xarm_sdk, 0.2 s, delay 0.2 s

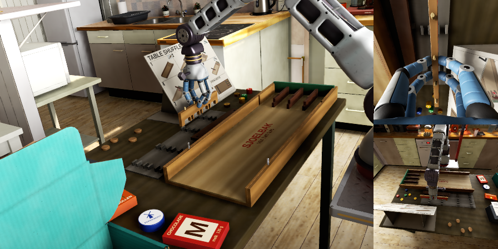R 939 -80 91, -1 0 -100, 100 -2 -1, 6, tips 19 -12 146, 18 11 147, -18 11 146, -18 -12 146. Base. Camera 227 961 543, 55 -74 -39, -82 -55 -12
arm.set_servo_cartesian([939.2, -80.1, 91.2, -179.6, 0.2, 88.9])
arm.set_gripper_position(44)
arm.move_thumb(18.8, -11.9, 146.1)
arm.move_index(18.4, 10.5, 146.6)
arm.move_middle(-18.4, 10.7, 146.3)
arm.move_ring(-18.4, -11.8, 146.3)
base.move(0.0, 0.0, 0.0)

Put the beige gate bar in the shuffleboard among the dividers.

arm.set_servo_cartesian([844.8, -155.9, 110.5, -179.5, 0.2, 88.8])
arm.set_gripper_position(0)
arm.move_thumb(18.8, 1.0, 140.1)
arm.move_index(18.4, -9.7, 137.1)
arm.move_middle(-18.4, -8.5, 137.0)
arm.move_ring(-18.4, 8.2, 136.9)
base.move(0.0, 0.1, 0.0)
